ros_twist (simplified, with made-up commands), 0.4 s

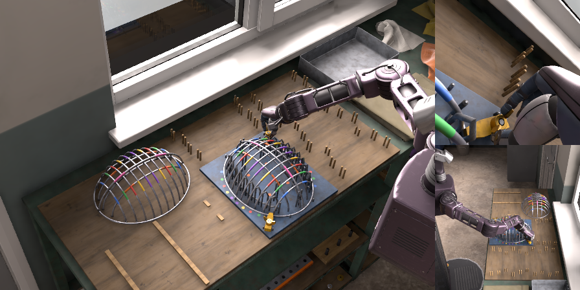R 573 -267 51, 0 0 -100, 92 -40 0, 10, tips 10 23 104, 13 54 105, 5 37 62, -8 34 56, -17 33 50. Base. Camera 17 818 1269, 39 -56 -73, -81 -59 3

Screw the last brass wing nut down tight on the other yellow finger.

twist: {linear: {x: -0.001, y: -0.001, z: 0.025}, angular: {x: -0.01, y: 0.01, z: 0.80}}
gripper: {position: 0.012}
thumb: {thumb_x: 0.007, thumb_y: -0.002, thumb_z: -0.003}
index: {index_x: -0.005, index_y: 0.007, index_z: -0.002}
middle: {middle_x: 0.000, middle_y: 0.000, middle_z: 0.000}
ring: {ring_x: 0.000, ring_y: 0.000, ring_z: 0.000}
little: {little_x: 0.000, little_y: 0.000, little_z: 0.000}
cmd_vel: {linear: {x: 0.000, y: -0.001}, angular: {z: -0.002}}
